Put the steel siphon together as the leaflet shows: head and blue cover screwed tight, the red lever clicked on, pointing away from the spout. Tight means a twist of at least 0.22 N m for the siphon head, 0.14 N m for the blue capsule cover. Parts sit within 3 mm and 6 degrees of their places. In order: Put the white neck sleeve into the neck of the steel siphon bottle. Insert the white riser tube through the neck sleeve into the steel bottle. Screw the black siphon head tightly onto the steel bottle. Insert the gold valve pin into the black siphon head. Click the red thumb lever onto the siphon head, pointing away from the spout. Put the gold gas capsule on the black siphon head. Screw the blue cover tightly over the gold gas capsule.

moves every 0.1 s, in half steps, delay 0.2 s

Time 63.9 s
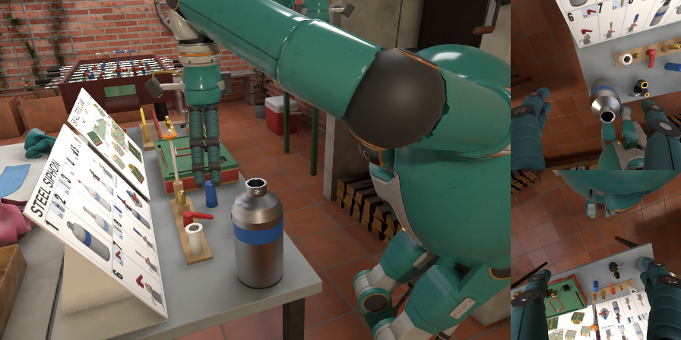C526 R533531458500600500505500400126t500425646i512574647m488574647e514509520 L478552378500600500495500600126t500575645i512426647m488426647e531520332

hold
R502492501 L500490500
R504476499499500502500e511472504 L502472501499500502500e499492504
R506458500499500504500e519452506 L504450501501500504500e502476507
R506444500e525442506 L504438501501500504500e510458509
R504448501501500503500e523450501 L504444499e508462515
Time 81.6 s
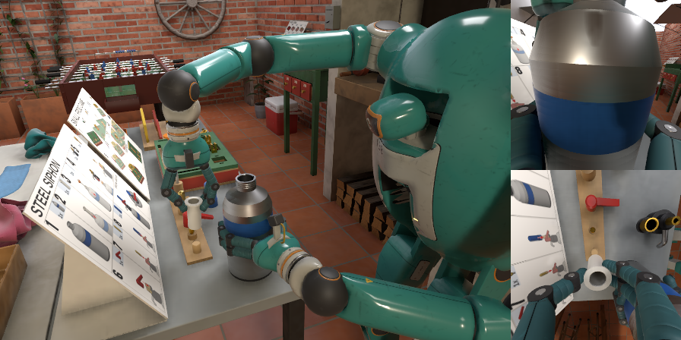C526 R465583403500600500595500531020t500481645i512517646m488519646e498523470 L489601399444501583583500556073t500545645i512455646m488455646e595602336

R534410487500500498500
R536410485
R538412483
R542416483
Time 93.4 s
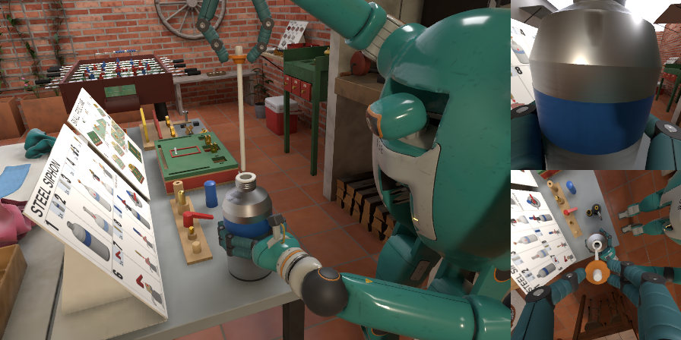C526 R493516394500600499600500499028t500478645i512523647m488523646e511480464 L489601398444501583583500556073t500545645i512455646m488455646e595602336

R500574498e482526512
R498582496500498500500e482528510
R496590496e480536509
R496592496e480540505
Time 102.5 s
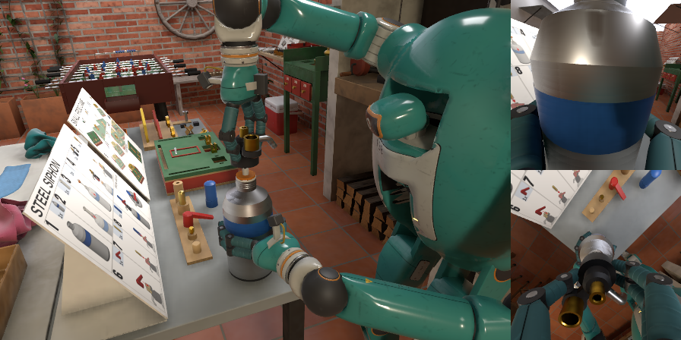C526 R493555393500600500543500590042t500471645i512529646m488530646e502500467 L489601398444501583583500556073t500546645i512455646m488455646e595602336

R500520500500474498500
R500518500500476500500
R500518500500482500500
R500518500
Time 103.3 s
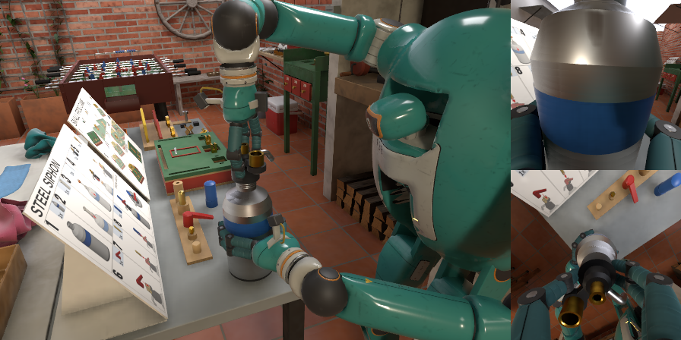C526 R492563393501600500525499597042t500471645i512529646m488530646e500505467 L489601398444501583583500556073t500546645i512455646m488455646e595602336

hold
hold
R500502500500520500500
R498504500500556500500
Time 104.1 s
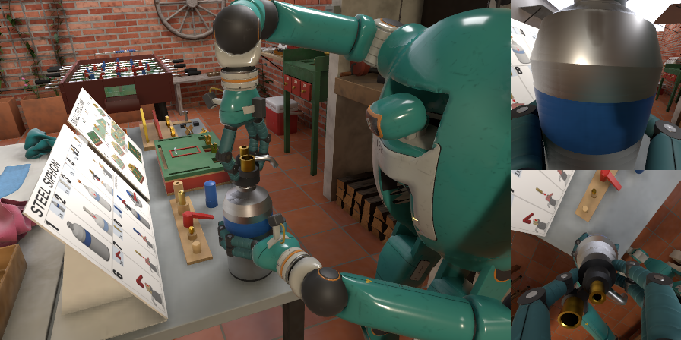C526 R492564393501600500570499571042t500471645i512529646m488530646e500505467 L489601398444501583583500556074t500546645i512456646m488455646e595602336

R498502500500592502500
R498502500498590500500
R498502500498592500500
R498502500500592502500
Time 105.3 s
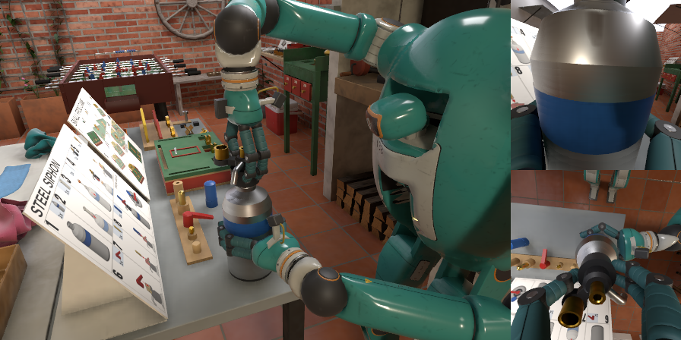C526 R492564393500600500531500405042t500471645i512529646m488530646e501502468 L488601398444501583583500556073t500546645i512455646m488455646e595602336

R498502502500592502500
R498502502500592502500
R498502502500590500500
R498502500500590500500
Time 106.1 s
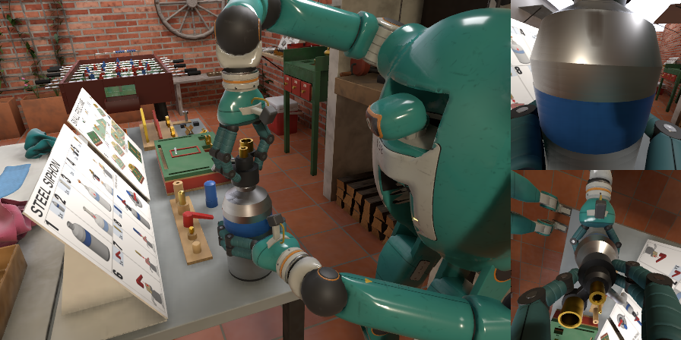C526 R493564393501600500413501450042t500471645i512529646m488530646e502499467 L488601399444501583583500556073t500546645i512455646m488455646e594602336

R498502500500590500500
R498502500500592500500
R498500502500592502500
R498502502500590502500
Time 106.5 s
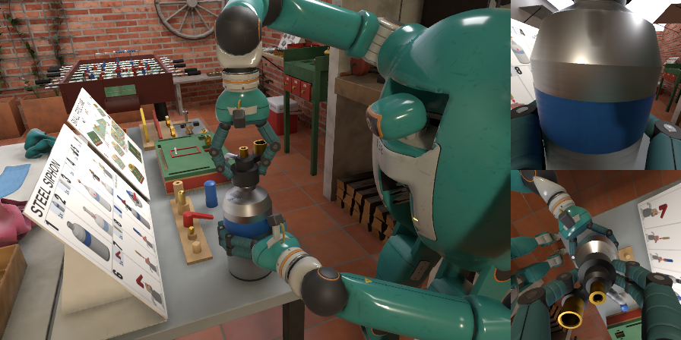C526 R493564393501600500401501516042t500471645i512529646m488530646e503497466 L488601399444501583583500556074t500546645i512455646m488455646e595602336

R498502502500590502500
R498500502500590502500
R498500502500592500500t500524492i500481495m500480494
R498502502500590500500t500522494i500482496m500481495
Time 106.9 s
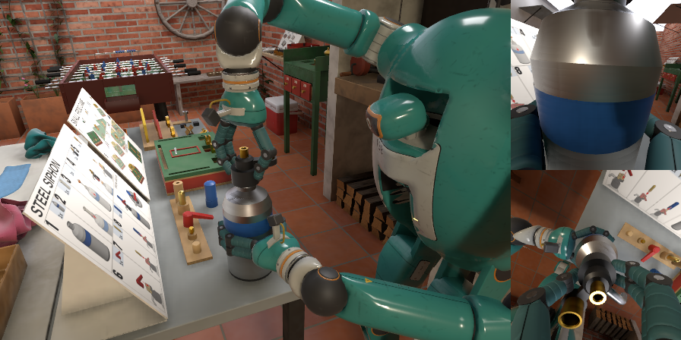C526 R493564393500600500433500574042t500471645i512529646m488530646e504495466 L489601399444501583583500556074t500546645i512455646m488455646e595602336

R498502502500584502500t500521494i500483496
R498502502500554502500i500484496m500482495
Rt500520494i500485496m500483496
Rm500484496
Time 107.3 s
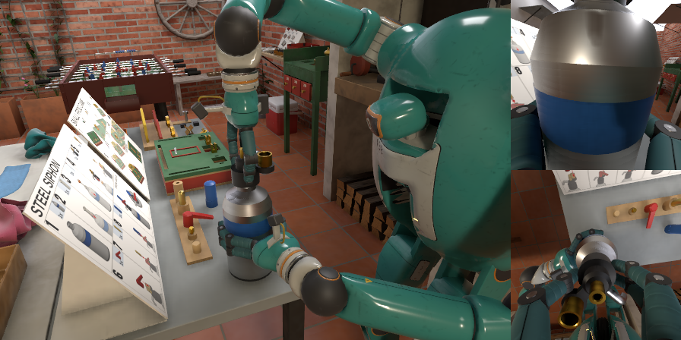C526 R492565393500600500484500599042t500470645i512529646m488530646e504493466 L489601399444501583583500556074t500546645i512455646m488455646e595602336

Rt500519495
R500500500500500500500i500486497
hold
hold
hold
R500500500
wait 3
Rt500518495m500485496
Rt500509498i500493499m500493499
Rt500499500i500501500m500501500
Rt500498500i500502500m500502500
Rt500497500i500503500m500503500
Rt500497500i500504500m500504500
Rt500496500i500505500m500504500
hold
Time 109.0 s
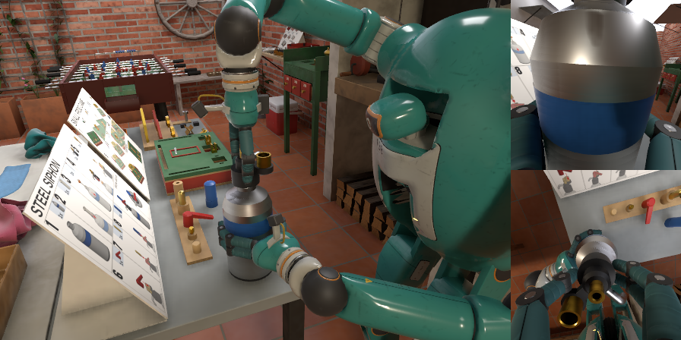C526 R493564393500600500485500599048t500467645i512532647m488533646e504493466 L489601399444501583583500556074t500546645i512455646m488455646e595602336

hold
hold
hold
R498484500
R498458502
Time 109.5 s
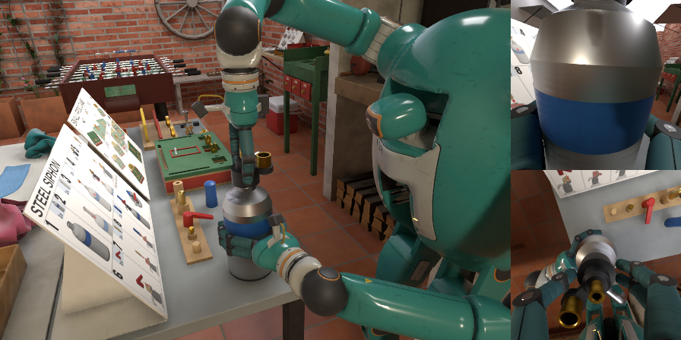C526 R493564393500600500485500599055t500463645i512536647m488536646e504493466 L489601399444501583583500556074t500546645i512455646m488455646e595602336

R498436502t500499500
R498426500
R500444498502472500500
R500476500502428500500
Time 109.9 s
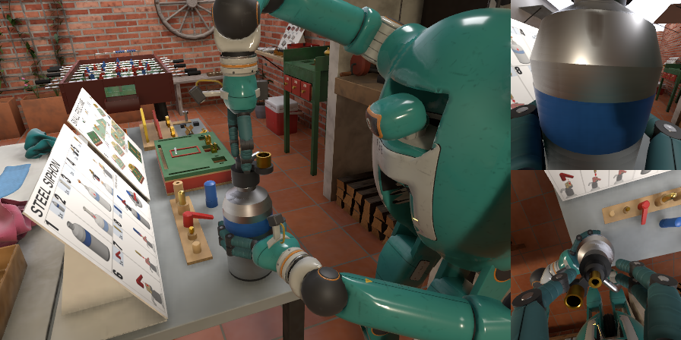C526 R492554393500600500485500599056t500463645i512536647m488536646e506488467 L489601399444501583583500556074t500546645i512455646m488455646e595602336

R500498500502402498500e494514500
R498500500502394500500
R500500500500392500500
R500502500502392498500
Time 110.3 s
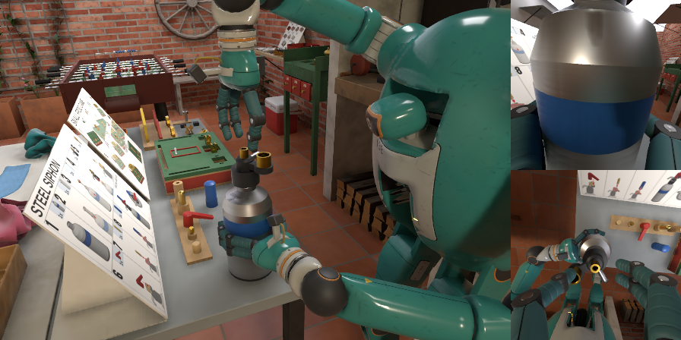C526 R492549393500600500435500576056t500463645i512536647m488536646e506490467 L489601399444501583583500556074t500546645i512455646m488455646e595602336

R500502500502392498500e492516500
R500502500500392500500
R500500500500392500500
R500498500502392500500
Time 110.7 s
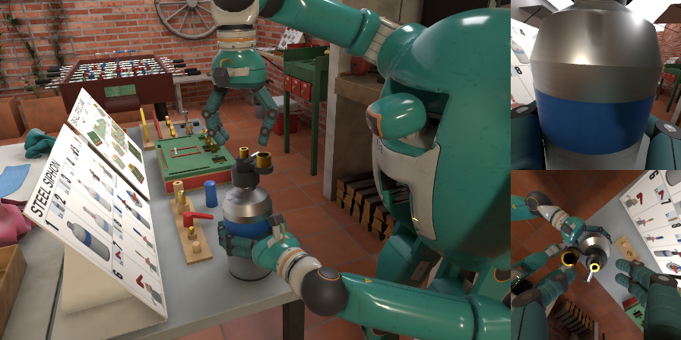C526 R492549393501600500400501505056t500463645i512536647m488536646e503495467 L489601399444501583583500556074t500546645i512455646m488455646e595603336

R500500500502392500500e498512498
R500502500500392498500
R500500500500392498500
R498504500502392500500
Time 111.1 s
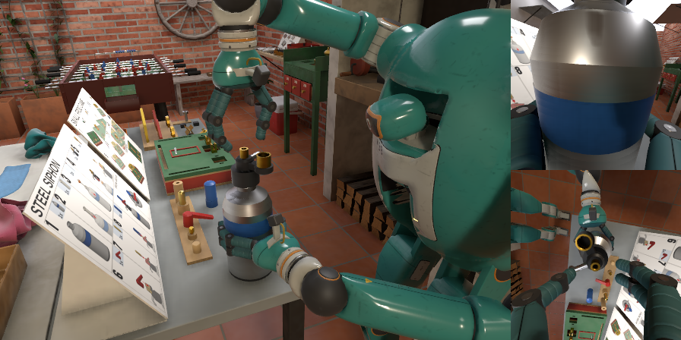C526 R492549393500600500428500431056t500463645i512536647m488536646e503498467 L489601399444501583583500556074t500546645i512455646m488455646e595602336

R498508498502420500500e496510498
R500520500500464500500
R500538500500492500500
R500556500t500501500i500499500m500499500
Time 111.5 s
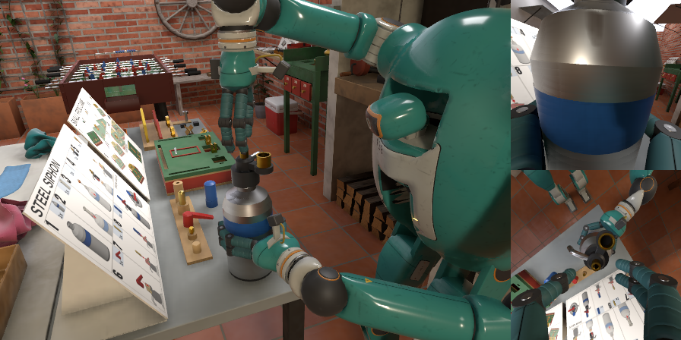C526 R492550393500600500485500401056t500463645i512536647m488536646e501501467 L489601399444501583583500556074t500546645i512455646m488455646e595602336

R500560500t500503500i500498500m500498500
R500552500t500506500i500495500m500495500
R500534500t500502500i500498500m500498500
Rt500499500i500501500m500501500
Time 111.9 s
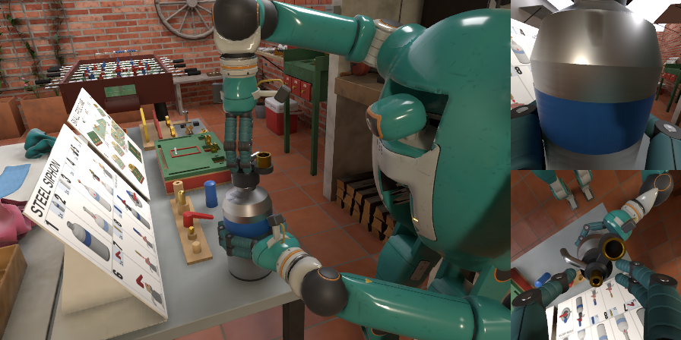C526 R492561393500600500486501401054t500464645i512535647m488535646e500508467 L489601399444501583583500556074t500546645i512455646m488455646e595602336

R500502500i500502500
Rt500500501i500499500m500500501
Rt500505500i500495500m500495500
Rt500505500m500495500
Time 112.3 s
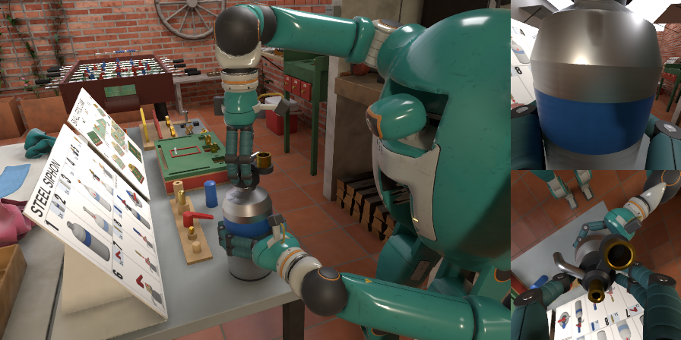C526 R492564393500600500486500401052t500465645i512534647m488535646e500508468 L489601399444501583583500556074t500546645i512455646m488455646e595602336

Rt500505500i500495500m500495500
Rt500506499i500496499m500497499
Rt500515496i500489498m500490498
Rt500524492i500482495m500483495
R500500500500528500500t500526491i500480495m500481495
R500500498500572500500t500526491i500480494m500481495e504488500
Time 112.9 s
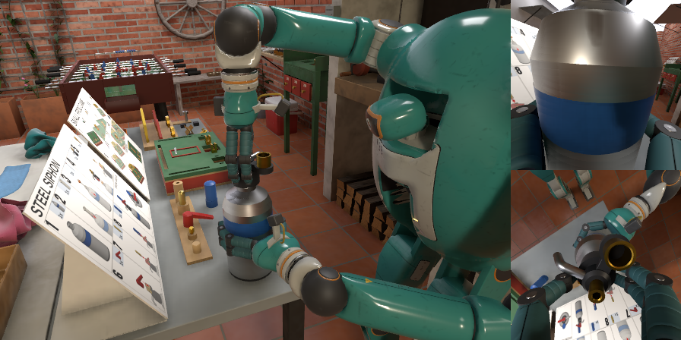C526 R492565394500600500486500401043t500469645i512530646m488530646e500509468 L489601399444501583583500556074t500546645i512455646m488455646e595602336

R500500498498600500500t500527491i500478494m500479495
R500500498498608502500
R500500500500608502500t500527490e504484498
R500500498500610500500
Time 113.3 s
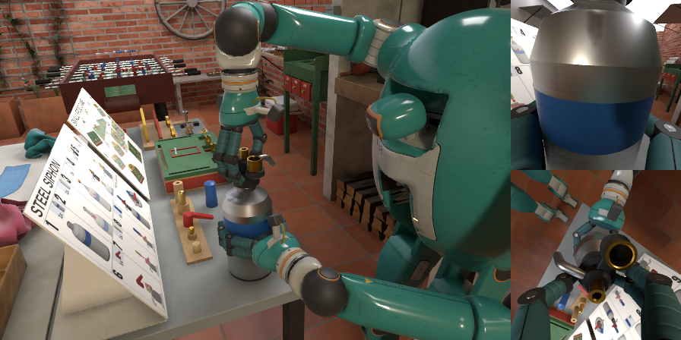C526 R492565394500600500429500430042t500469645i512530646m488529646e500507468 L489601399444501583583500556073t500546645i512455646m488455646e595602336

R498500498498610500500
R498500500498608502500e504484500
R498500500498608502500
R498500500498608500500
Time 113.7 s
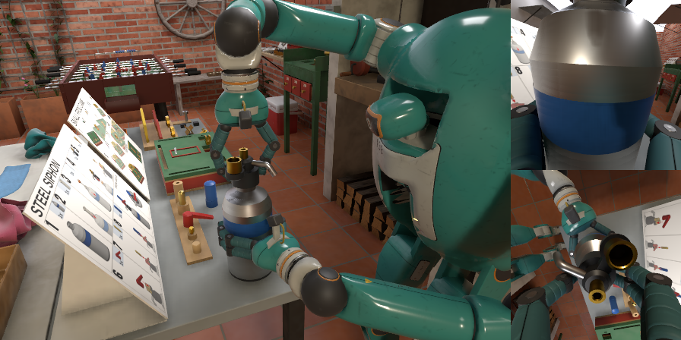C526 R493565393500600500400500504042t500470645i512530646m488529646e501503467 L488601398444501583583500556073t500546645i512455646m488455646e595602336

R496500500500608500500e506482498
R496500500500608502500
R496500500500608502500t500524493i500481495m500483495
R496500500500610502500t500522494i500483496m500484496e506482498
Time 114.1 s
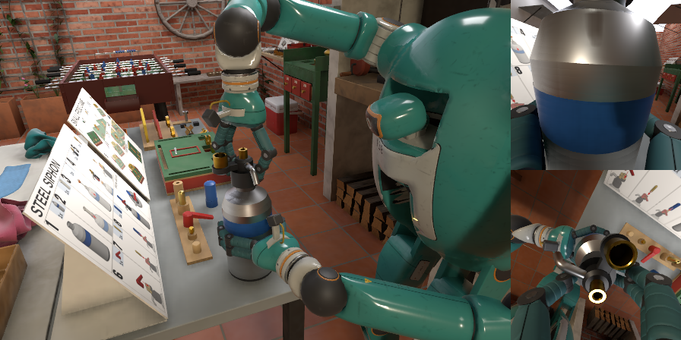C526 R493565393501600500434500575042t500470645i512530646m488529647e502500467 L488601399444501583583499556073t500546645i512455646m488455646e594602336

R496500502500582502500t500520494i500484496m500485496
R498500502500536500500m500486496
Rt500519495i500485497
Rm500487497
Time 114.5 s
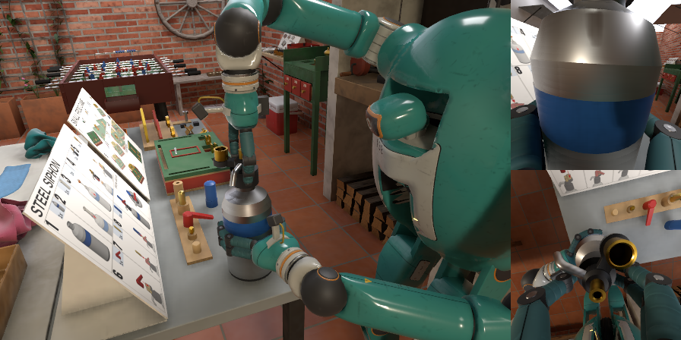C526 R493565393501600500485500599043t500469645i512530647m488529647e503497466 L488601399444501583583499556073t500546645i512455646m488455646e594602336

R496500502500500502500t500517496i500486497m500488497
Rt500508499i500493499m500494499
Rt500500499i500500499m500501500
Rt500499500i500502500m500502500
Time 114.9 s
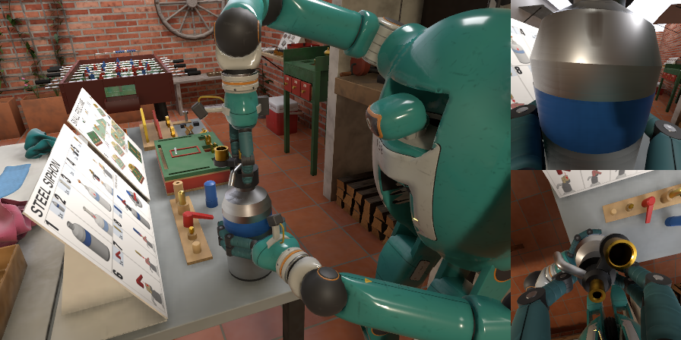C526 R492565393500600500486500599044t500468646i512530647m488529647e503497466 L488601399444501583583499556073t500546645i512455646m488455646e594602336

Rt500498500i500503500m500503500
Rt500497500i500504500m500504500
Rt500496500i500505500m500505500
Rt500496500
Rt500498500
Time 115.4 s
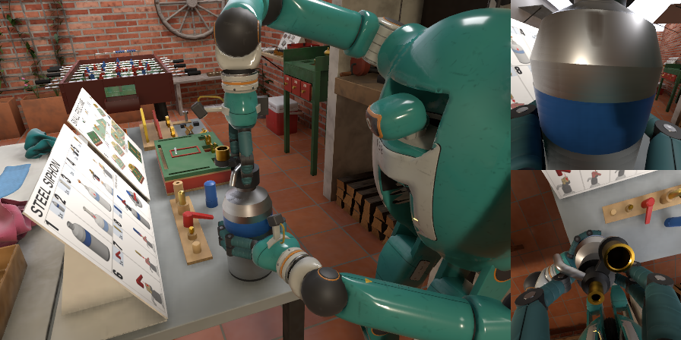C526 R492565393500600500486500599051t500465645i512533647m488533647e503497467 L489601399444501583583500556073t500546645i512455646m488455646e595602336

hold
hold
R500482500
R500456500
R500434498
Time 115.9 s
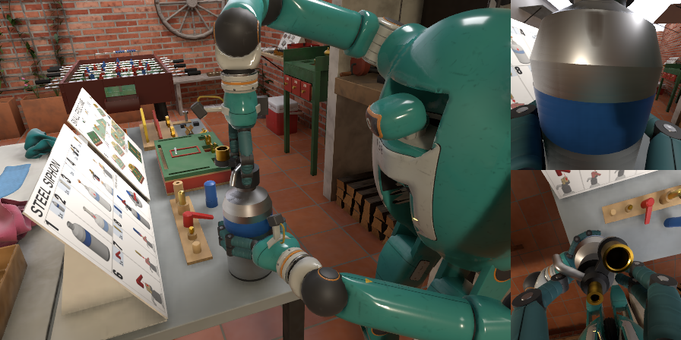C526 R492565393500600500486500599057t500462645i512536647m488536647e503497467 L489601399444501583583500556073t500546645i512455646m488455646e595602336

R500426500
R502444500502472500500
R500474500502428500500e502496498
R500498498502400498500e496512500
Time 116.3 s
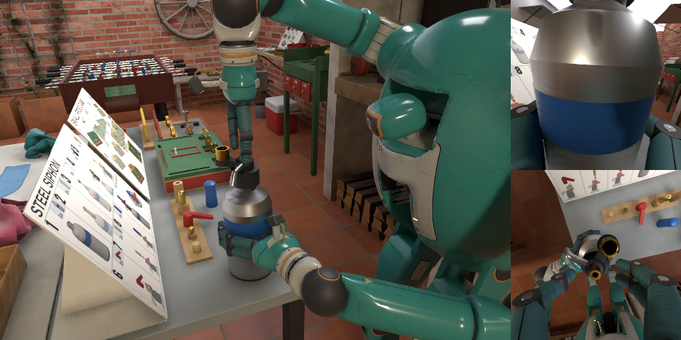C526 R492551393500600500483500599057t500462645i512536647m488536647e505491467 L489601399444501583583500556073t500546645i512455646m488455646e595602336

R500502500500392498500
R500500500500390498500
R500500500502392500500
R500502498502392500500e496512498
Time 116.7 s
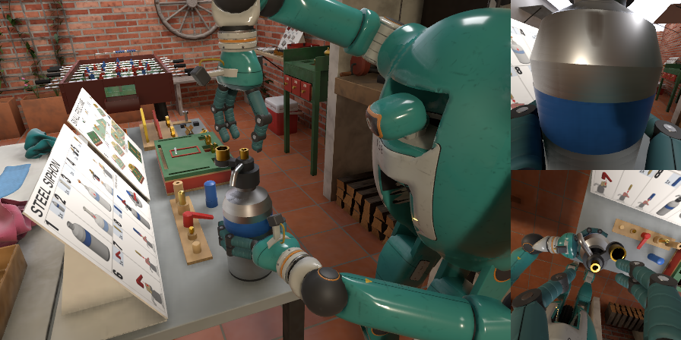C526 R492549393501600500421500562057t500462645i512536647m488536647e504495467 L489601399444501583583500556073t500546645i512455646m488455646e595602336

R500502500500390500500
R500500500500390500500
R500500502502392500500
R498500500502392498500
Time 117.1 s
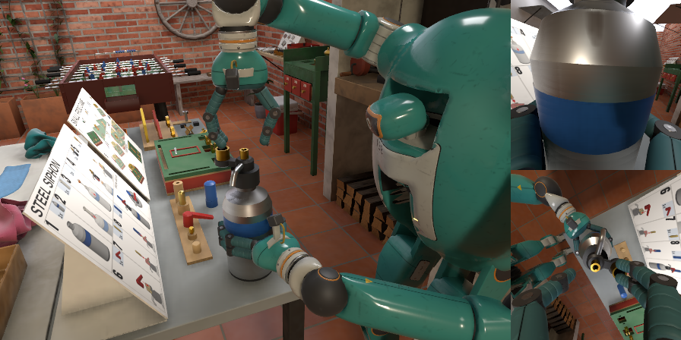C526 R492549393500600500401500484057t500462645i512536647m488536647e502498467 L489601399444501583583500556073t500546645i512455646m488455646e595602336

R498500500502392498500e498510498
R500502500500392500500
R500500500500390500500
R500502500502392500500
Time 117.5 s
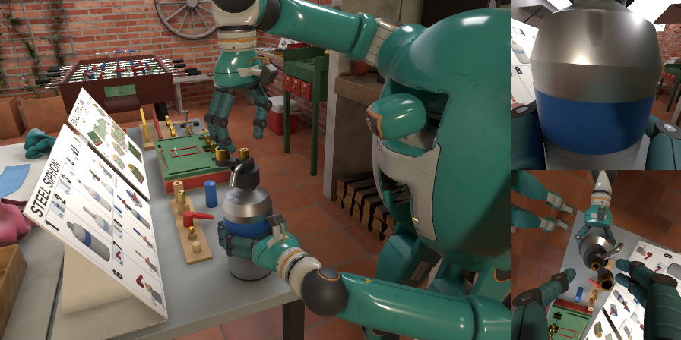C526 R492549393500600500444500417057t500462645i512536647m488536647e502501467 L489601399444501583583500556073t500546645i512455646m488455646e595602336

R500500498502392500500e498510496
R500500498502390498500
R498500500502390498500
R498502500500390500500
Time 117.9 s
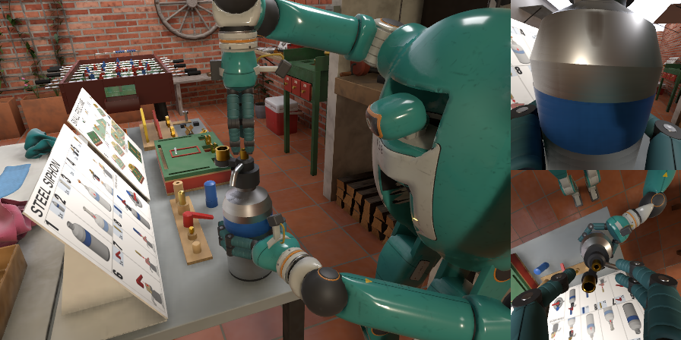C526 R492549393500600500522500402057t500462645i512536647m488536647e501504466 L489601399444501583583500556073t500546645i512455646m488455646e595602336

R500500500500390500500e498506500
R500500500502392500500
R500500500502392500500
R500500498500392498500
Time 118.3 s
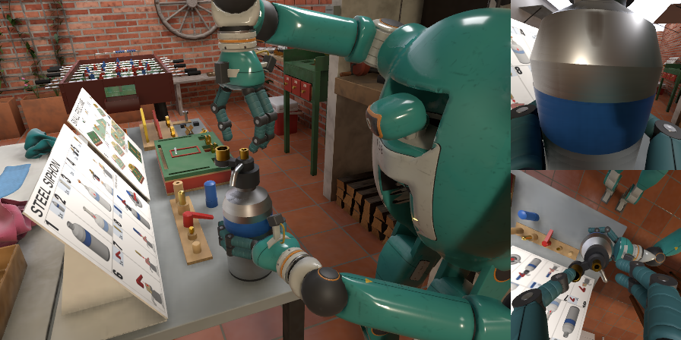C526 R492549393500600500587500450057t500462645i512536647m488536647e500507466 L489601399444501583583500556073t500546645i512455646m488455646e595602336

R500500500500390498500e500506498
R500500500502390500500e502492502
R500500500500392500500e502484502
R500510500500420500500
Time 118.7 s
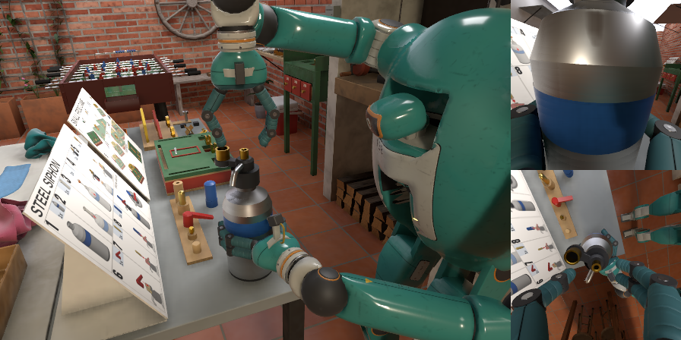C526 R492549393501600500596499529057t500462645i512536647m488536647e500507466 L489601399444501583583500556073t500546645i512455646m488455646e595602336

R498518500500462500500
R498538500
R500558500t500501500i500499500m500499500
R500562500t500503500i500498500m500498500
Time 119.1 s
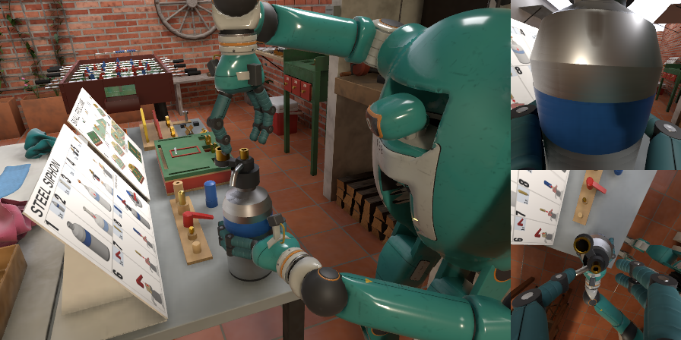C526 R492552393500600500572500569057t500462645i512536647m488536647e500509466 L489601399444501583583500556073t500546645i512455646m488455646e595602336

R500552500t500506499i500495499m500495499
R500532500t500502500i500498500m500498500
R500512498t500499500i500501500m500501500
R500504500i500502500
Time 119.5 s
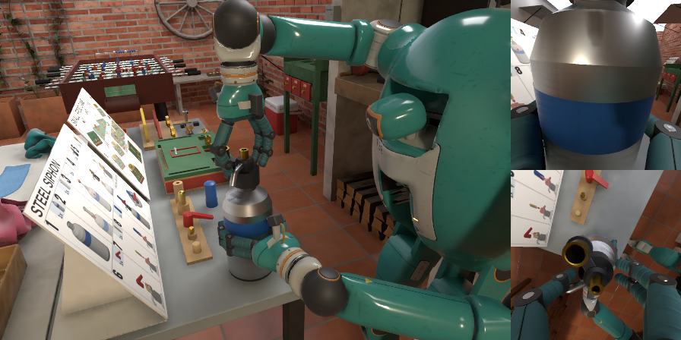C526 R492564393501600500572499569050t500466645i512533646m488533646e499515467 L489601399444501583583500556073t500546645i512455646m488455646e595602336

Ri500501500
Rt500501500i500499500m500499500
Rt500505500i500495500m500495500
hold
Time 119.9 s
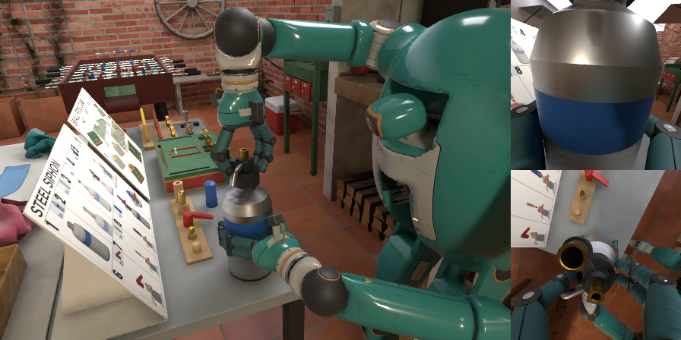C526 R492565393500600500573499569053t500464645i512535646m488535646e499516467 L489601399444501583583500556073t500546645i512455646m488455646e595602336

Rt500505500i500495500m500495500
Rt500503500i500499500m500499500
Rt500513497i500491498m500491498
Rt500523493i500484496m500484496
R500500500500528500500t500527490i500480494m500480494e500490500
R500500500500572500500
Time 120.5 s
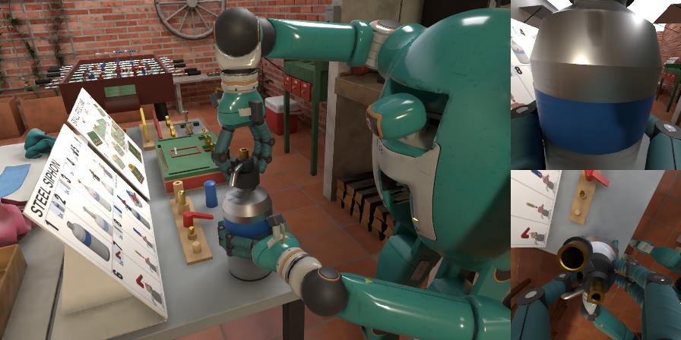C526 R492565393500600500573499569044t500468645i512530646m488530646e499516467 L489601399444501583583500556073t500546645i512455646m488455646e595602336

R500500500500600502500t500527490i500479494m500479494
R500498500498608502500
R500500500498608502500e502488504
R498500500498608500500
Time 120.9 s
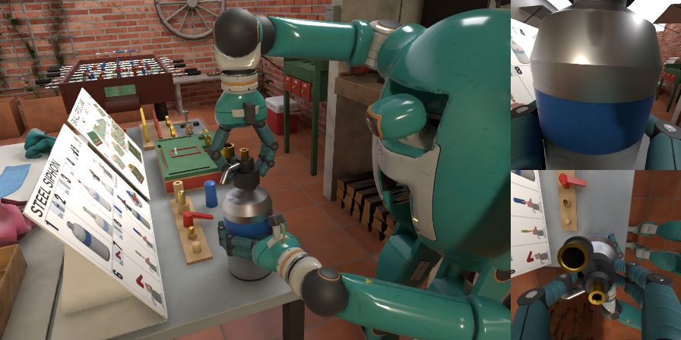C526 R492565393500600501598500520043t500470645i512530646m488530646e499514467 L489601399444501583583500556073t500546645i512455646m488455646e595602336

R498500500500608500500
R498500500500608502500
R498500500500608502500e502486502
R498500500498608502500
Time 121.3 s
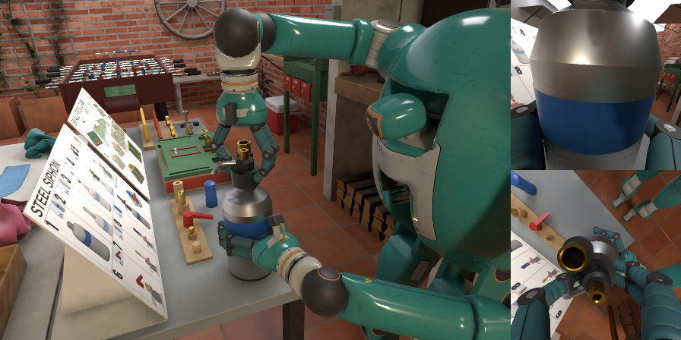C526 R492565393501600500582500443043t500470645i512530646m488530646e499513467 L489601399444501583583500556073t500546645i512455646m488455646e595602336

R498500500500610502500
R498500500500610500500
R498500500500608500500e502486500
R498500500500608502500
